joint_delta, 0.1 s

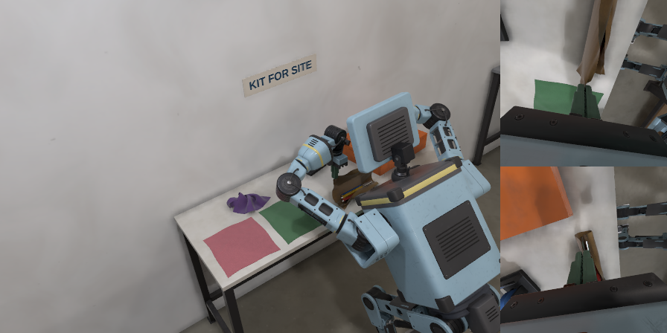R joints 159 33 -86 109 -58 100 -12, 430 -117 145, -1 -1 -100, -100 -2 1, 1. L joints 153 30 -78 107 -62 107 -8, 434 111 152, 0 2 -100, -100 1 0, 1. Torso joints 216. Base. Camera -668 1016 1213, 75 -34 -56, -49 -86 -13

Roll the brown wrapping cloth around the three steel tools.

R497510503537504488525499 L496509504539509488529499
